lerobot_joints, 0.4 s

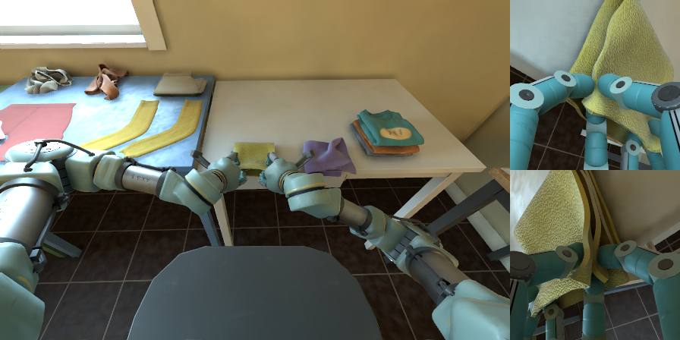R joints 40 25 -58 129 42 -107 -94, 522 -45 821, 78 25 -57, -55 -17 -82, 6, tips 0 -13 145, 9 4 143, -9 4 144. L joints 77 32 -103 130 42 -96 -58, 524 57 823, 79 -24 -57, 54 -16 82, 4, tips 0 11 145, 9 -4 144, -9 -4 144. Torso joints 261. Base. Head 0 49. Camera 103 0 1294, 66 0 -75, 0 -100 0
{"right_j1.pos": 40.2, "right_j2.pos": 25.0, "right_j3.pos": -57.7, "right_j4.pos": 129.2, "right_j5.pos": 42.0, "right_j6.pos": -106.9, "right_j7.pos": -94.5, "right_grip.pos": 4, "right_thumb_x.pos": 0.0, "right_thumb_y.pos": -13.4, "right_thumb_z.pos": 145.2, "right_index_x.pos": 8.7, "right_index_y.pos": 4.5, "right_index_z.pos": 143.4, "right_middle_x.pos": -9.1, "right_middle_y.pos": 4.2, "right_middle_z.pos": 143.9, "left_j1.pos": 77.4, "left_j2.pos": 32.3, "left_j3.pos": -103.2, "left_j4.pos": 129.8, "left_j5.pos": 41.5, "left_j6.pos": -96.0, "left_j7.pos": -57.9, "left_grip.pos": 3, "left_thumb_x.pos": 0.0, "left_thumb_y.pos": 11.2, "left_thumb_z.pos": 144.9, "left_index_x.pos": 8.5, "left_index_y.pos": -4.4, "left_index_z.pos": 144.4, "left_middle_x.pos": -9.0, "left_middle_y.pos": -3.5, "left_middle_z.pos": 144.3, "t1.pos": 261.2, "forward.pos": 0.0, "left.pos": 0.0, "turn_left.pos": 0.0, "pan.pos": -0.1, "tilt.pos": 48.7}

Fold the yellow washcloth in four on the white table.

{"right_j1.pos": 40.1, "right_j2.pos": 24.9, "right_j3.pos": -57.7, "right_j4.pos": 129.7, "right_j5.pos": 42.2, "right_j6.pos": -107.7, "right_j7.pos": -94.1, "right_grip.pos": 0, "right_thumb_x.pos": 0.0, "right_thumb_y.pos": -3.5, "right_thumb_z.pos": 140.0, "right_index_x.pos": -1.2, "right_index_y.pos": -0.8, "right_index_z.pos": 137.8, "right_middle_x.pos": 1.8, "right_middle_y.pos": -1.0, "right_middle_z.pos": 137.9, "left_j1.pos": 77.2, "left_j2.pos": 32.3, "left_j3.pos": -103.2, "left_j4.pos": 130.4, "left_j5.pos": 42.0, "left_j6.pos": -96.9, "left_j7.pos": -57.3, "left_grip.pos": 0, "left_thumb_x.pos": 0.0, "left_thumb_y.pos": 2.1, "left_thumb_z.pos": 140.4, "left_index_x.pos": -3.5, "left_index_y.pos": 2.0, "left_index_z.pos": 137.4, "left_middle_x.pos": 3.8, "left_middle_y.pos": 2.2, "left_middle_z.pos": 137.0, "t1.pos": 261.1, "forward.pos": -0.2, "left.pos": 0.0, "turn_left.pos": 0.0, "pan.pos": -0.1, "tilt.pos": 48.6}
